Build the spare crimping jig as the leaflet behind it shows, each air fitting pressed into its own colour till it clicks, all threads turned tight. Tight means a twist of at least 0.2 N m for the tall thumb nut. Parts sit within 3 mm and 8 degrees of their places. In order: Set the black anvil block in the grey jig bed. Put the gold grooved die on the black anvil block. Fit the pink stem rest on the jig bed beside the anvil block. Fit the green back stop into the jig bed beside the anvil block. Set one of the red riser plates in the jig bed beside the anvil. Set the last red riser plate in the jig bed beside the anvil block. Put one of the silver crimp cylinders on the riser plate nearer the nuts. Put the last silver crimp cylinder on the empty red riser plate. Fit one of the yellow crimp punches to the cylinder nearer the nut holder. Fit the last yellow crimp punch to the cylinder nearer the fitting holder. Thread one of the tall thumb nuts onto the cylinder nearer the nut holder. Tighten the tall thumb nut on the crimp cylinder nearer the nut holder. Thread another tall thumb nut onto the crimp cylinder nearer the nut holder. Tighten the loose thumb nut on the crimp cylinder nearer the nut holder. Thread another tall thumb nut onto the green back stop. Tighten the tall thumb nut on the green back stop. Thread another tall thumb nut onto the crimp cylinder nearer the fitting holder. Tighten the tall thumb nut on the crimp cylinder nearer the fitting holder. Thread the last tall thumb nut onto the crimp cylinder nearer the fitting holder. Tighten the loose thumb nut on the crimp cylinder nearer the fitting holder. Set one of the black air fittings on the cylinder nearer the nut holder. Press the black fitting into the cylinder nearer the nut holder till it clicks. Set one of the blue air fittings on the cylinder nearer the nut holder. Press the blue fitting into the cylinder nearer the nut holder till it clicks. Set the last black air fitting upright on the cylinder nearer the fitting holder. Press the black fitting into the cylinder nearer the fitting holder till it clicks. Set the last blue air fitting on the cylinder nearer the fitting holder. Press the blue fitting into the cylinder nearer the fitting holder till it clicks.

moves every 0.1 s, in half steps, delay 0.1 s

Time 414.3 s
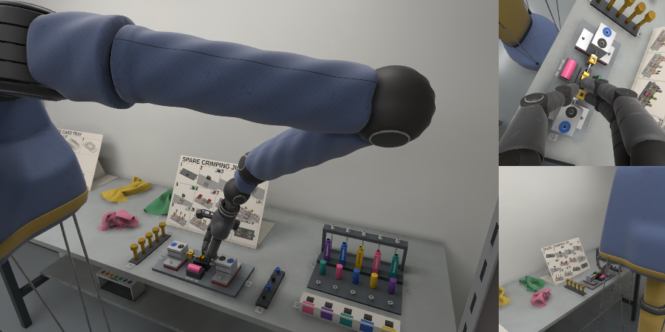C522 R461659464461589522507479597005t500484676i515508676m485515678e549524371

hold
hold
hold
R497498500
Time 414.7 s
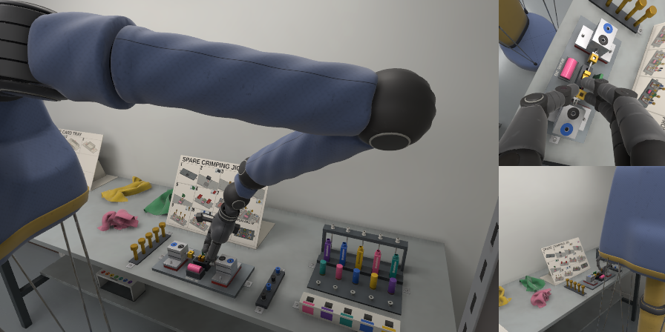C522 R462661464462589524509478597005t500484676i515508676m485515678e548524369

hold
R498500501
hold
R497498500
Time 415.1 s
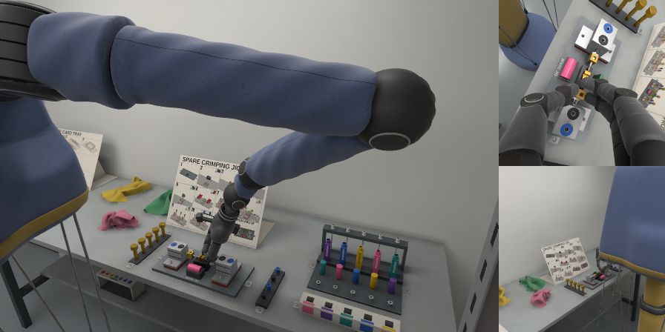C522 R462661464462589524509478597005t500484676i515508676m485515678e548524370

hold
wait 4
R496498498503496498500
R496500498504492495500
hold
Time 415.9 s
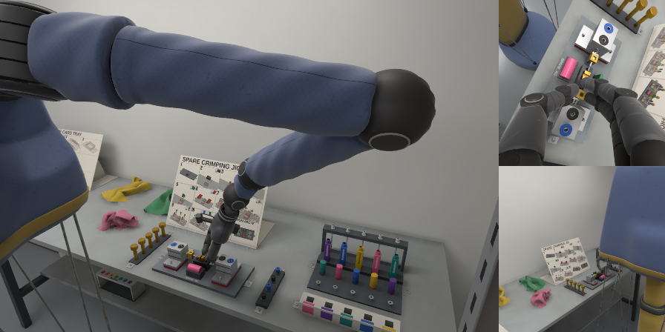C522 R462661464462589524507476597005t500484676i515508676m485515678e548524370

R497502500502498499500
R498504501
hold
R497502500
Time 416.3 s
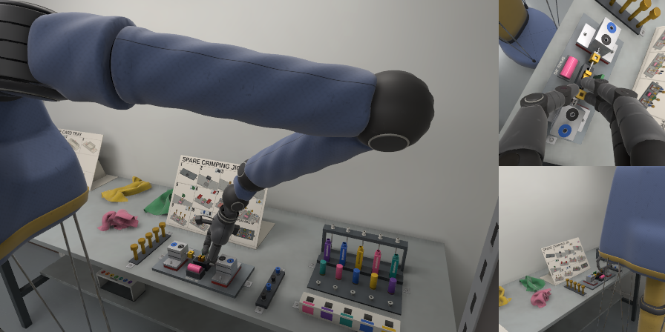C522 R462662464462589524505476597005t500484676i515508676m485515678e548525370

R497504500
R497508500
R497510500
R499510498
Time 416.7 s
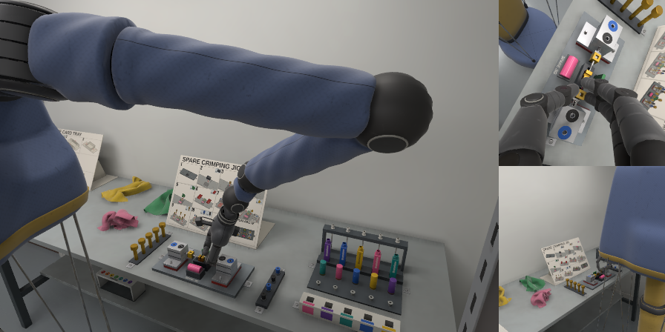C522 R461664464462589524505476597005t500484676i515508676m485515678e548526371

R499508498
R496504498
R496502498
hold
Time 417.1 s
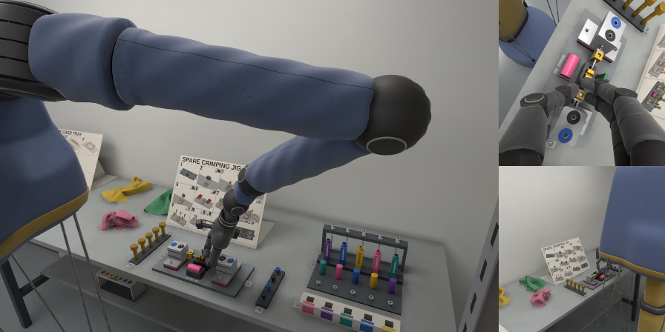C522 R462666464462589524505476597005t500484676i515508676m485515678e548527371

R497498500
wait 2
Rt500502499m500497499
Rt500501500m500499500
Rt500498500i500502500m500502500
Rt500497500i500503500m500503500
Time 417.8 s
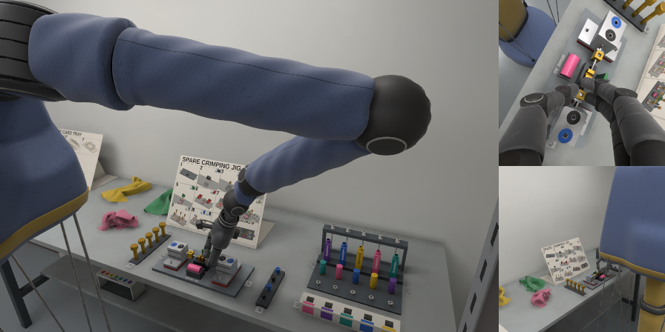C522 R462666464463589524505476597006t500483676i515508676m485515679e548527371

Rt500496500i500505500m500504500
Rt500492500i500512501m500508500
Ri500513501
Ri500511501
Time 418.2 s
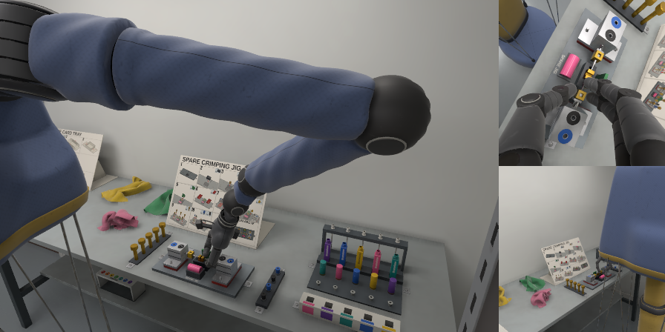C522 R462666464462589524505476597018t500477676i515515677m485521679e548527372

hold
hold
R497496500i500502500
Rm500500499
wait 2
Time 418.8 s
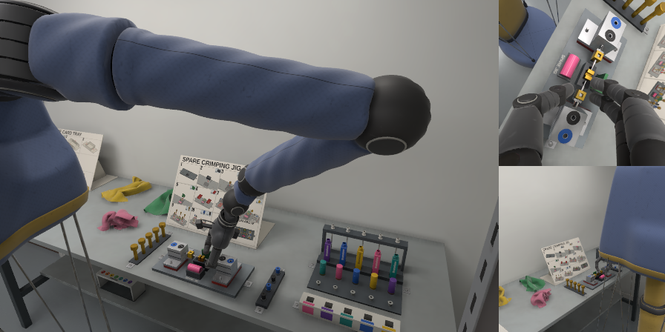C522 R462666464462589524505476597028t500474676i515524678m485524678e548527371

hold
R497496500
R497484500
R497466500
R493446500500484497500
R485434504498454494500
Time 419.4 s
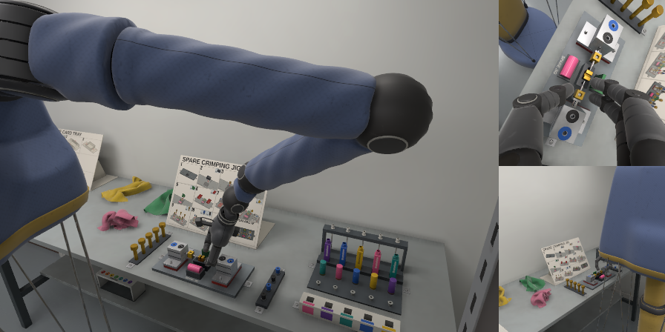C522 R461663464462589524505475597028t500474676i515524678m485524678e548526370

R470432513495428491500
R453438521494414489500
R441448525496408488500
R437462523499410488500
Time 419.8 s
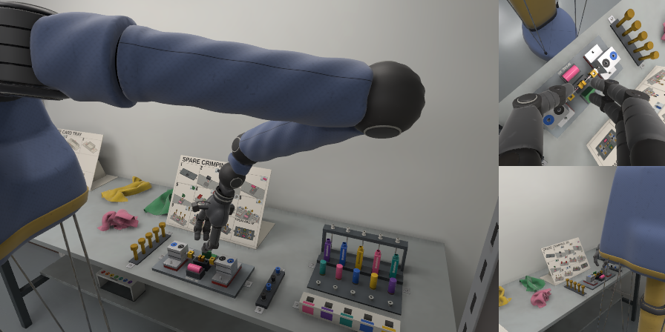C522 R456650465460592507462477589028t500474676i515525678m485524678e549523384

R436470522500414490500
R435476517501414489500
R435480517503414488500e461494672
R435486520504412489500e451488672
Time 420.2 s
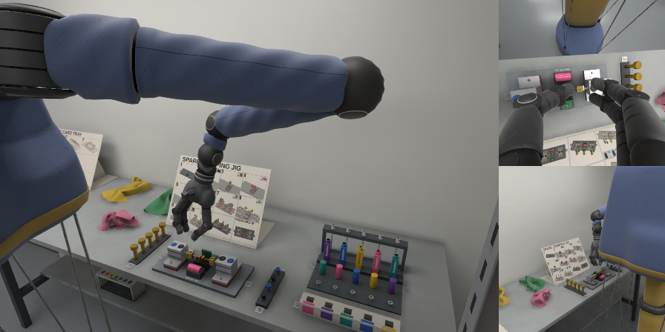C522 R444644469470594485415481549028t500474676i515525678m485524678e546523417

R435488520505410491500
R432490517508408494500
R431492515509406495500
R431494515511404494500e417494637
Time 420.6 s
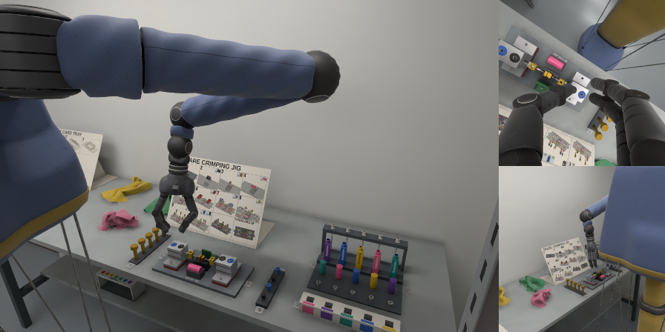C522 R432642473489597477402485486028t500474676i515525678m485524678e533522452

R428496518512400496500e410492632
R428500518513400500500e412502608
R427504516512398503500e418506591
R428506515511400504500e419498582
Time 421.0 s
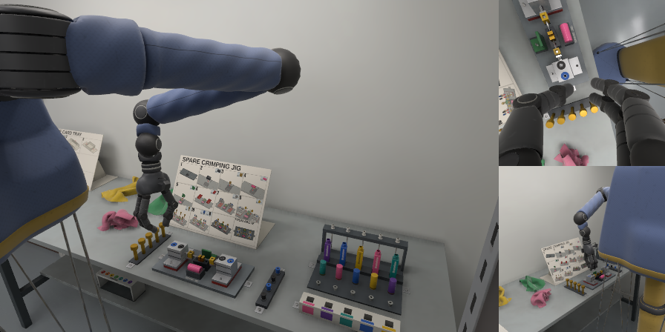C522 R419641477505598483435490424028t500474676i515525678m485524678e514522479

R431510515509404505500e425492570
R432518517508404507500e435486560
R431526518506402511500e449504539
R437536516504404512500e471524518
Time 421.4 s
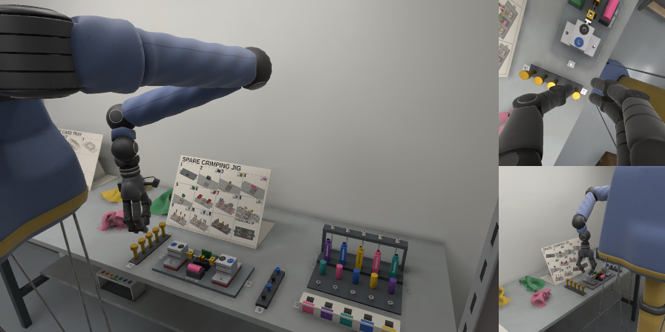C522 R405644481508600495502495400028t500474676i515525678m485524678e496520496

R450550511503412510500
R466556508502426509500
R482552503500450507500
R494536502501474504500
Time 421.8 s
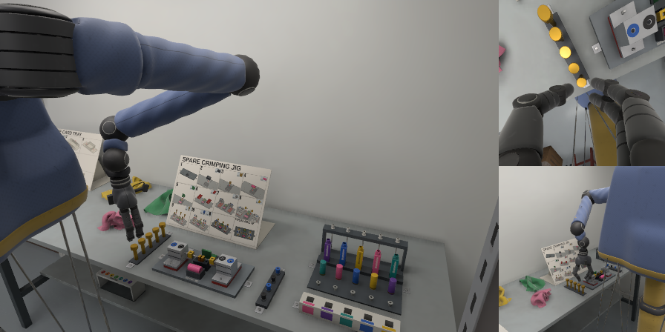C522 R394654484502600499562498421028t500474676i515525678m485524678e490528499

R498518497
R497502500501498502500
hold
hold
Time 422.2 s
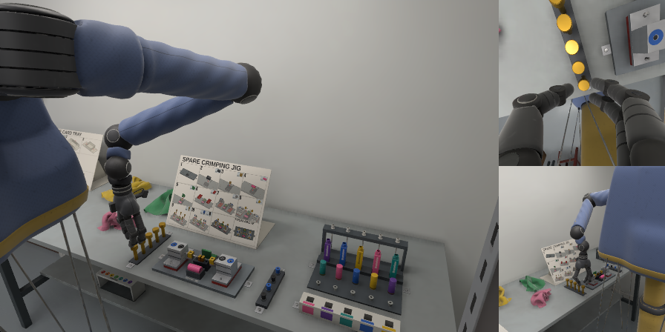C522 R393659484500600500571500429028t500474676i515525678m485524678e491532498

hold
hold
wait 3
R498498497
hold
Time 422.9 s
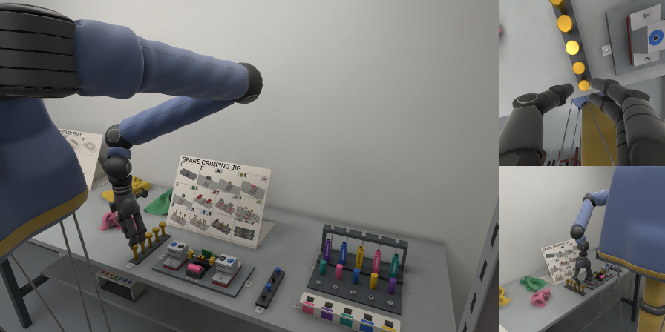C522 R393659484500600500571500429028t500474676i515525678m485524678e492532497

hold
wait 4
R499512498
R499526498497500500500
R499530498
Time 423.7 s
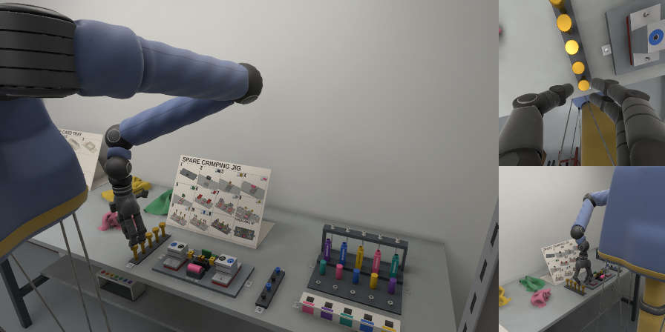C522 R393660484500600500571500429028t500474676i515525678m485524678e492532497

R497522500
R497510500
hold
hold
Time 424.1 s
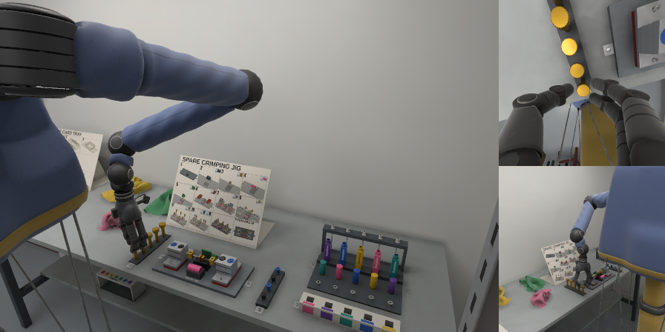C522 R393665484500600498571499429028t500474676i515525678m485524678e492536496

Rt500504500i500497500m500497500
Rm500496500
Rt500504500i500496500
Rt500504500i500496500m500496500
Rt500504500m500496500
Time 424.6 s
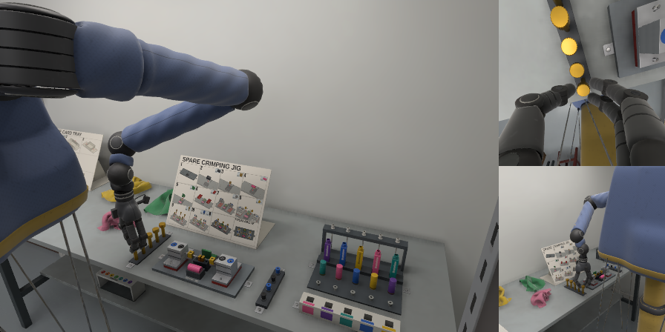C522 R393665484500600499571499429021t500478676i515522677m485521678e492536496

Rt500504500i500496500m500496500
Rt500499500i500496500m500501500
Rm500501500
Rt500504499i500499500m500497499
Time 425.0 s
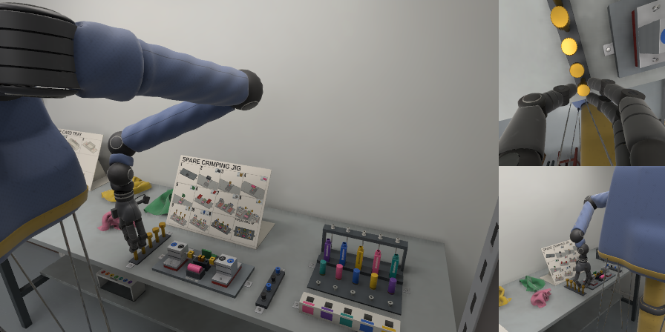C522 R393665484500600499571499429016t500480677i515518678m485519678e492536496

Rt500510497i500497499m500493498
Rt500511497
Rt500507497i500496498
Rt500508497i500494498m500493498
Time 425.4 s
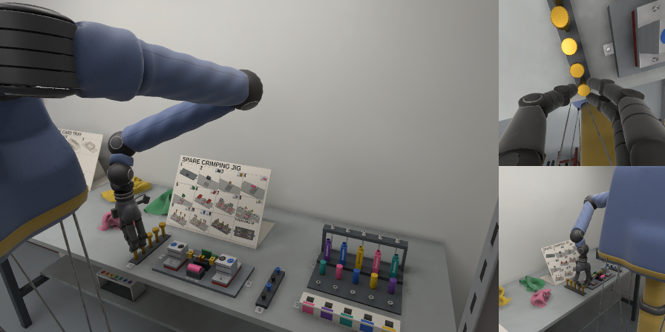C522 R393665484500600499571499429014t500482676i515518678m485519678e492536496

Rt500509496i500493497m500492497
hold
R497496500t500510496i500492497m500491497
R497476500500498500500
R499450498500492500500
R506426495502470499500e512434509
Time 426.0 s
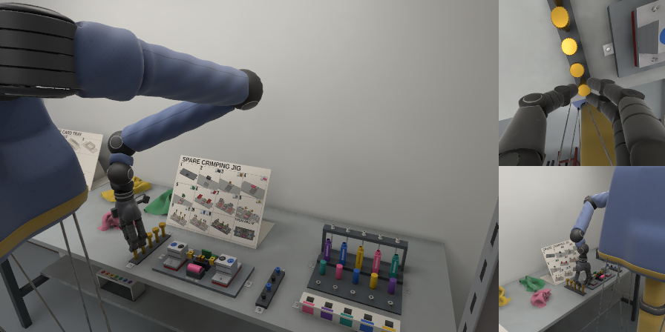C522 R393664484500600499571499430013t500482676i515518677m485518678e492535496

R517414489502448499500i500492497e518418504
R538416481499430498500t500512496i500491497m500490497e539414485
R556426472499420498500t500513495i500490496m500489496e560422464
R572448465499416498500e576440444
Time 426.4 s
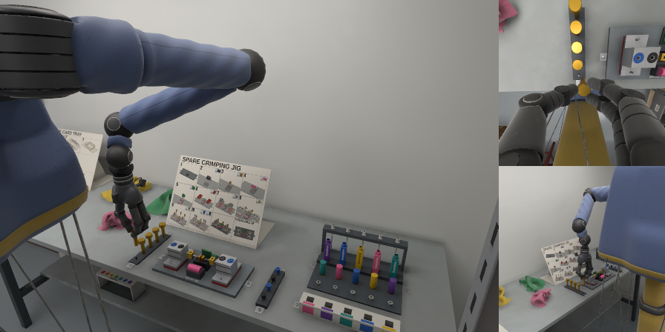C522 R398648482500600499590500456013t500482676i515518677m485518678e495520497

R578468463500418500500e582458427
R579480465502420499500
R576500464500422497500
R570518466499426498500
